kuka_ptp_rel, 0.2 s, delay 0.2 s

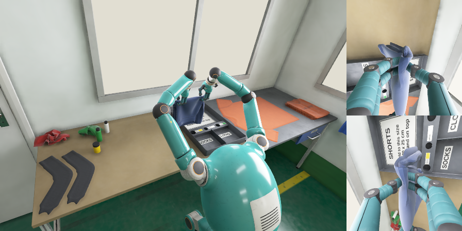R joints 150 60 -69 83 99 -107 -122, 561 -125 1112, 36 1 -93, -93 -1 -36, 4, tips 0 -10 143, 12 11 145, -12 11 145. L joints 161 51 -85 77 -74 98 61, 565 60 1112, 37 0 -93, 93 1 37, 5, tips 0 9 143, 12 -12 145, -12 -13 145. Torso joints 300. Base. Camera -367 655 1727, 71 -43 -55, -47 -88 8

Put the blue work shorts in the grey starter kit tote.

R: PTP_REL {A1 0.06, A2 -0.17, A3 -0.03, A4 -0.10, A5 -0.03, A6 -0.03, A7 0.06}
R: GRIP(0.0)
L: PTP_REL {A1 -0.03, A2 0.19, A3 0.02, A4 0.14, A5 0.01, A6 -0.03, A7 -0.02}
L: GRIP(0.0)
SET_base({forward 5.3, left -32.5, turn_left 0.00})
